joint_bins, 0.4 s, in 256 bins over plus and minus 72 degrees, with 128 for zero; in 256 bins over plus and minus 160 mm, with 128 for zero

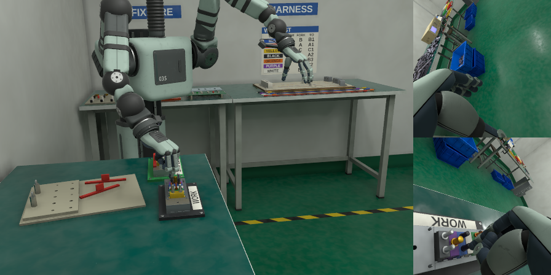R joints 128 16 -21 97 -30 8 -28, 572 -332 69, 10 2 -99, 98 20 10, 0, tips 18 37 67, 15 37 103, 5 37 63, -8 34 56. L joints 157 -15 -38 121 -40 -6 -5, 479 291 236, 0 0 -100, -100 0 0, 81, tips 13 10 103, 18 -89 104, 3 -89 105, -11 -90 102. Torso joints 686. Base. Camera 1299 -836 416, -73 63 -27, 66 75 -3

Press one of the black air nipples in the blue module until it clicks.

127 128 128 127 128 128 128 0 128 128 128 128 129 128 128 128 128 128 128 128 128 128 128 128 128 128 128 255 128 128 128 128 128 128 128 128 128 128 128 128 128 128 128 128
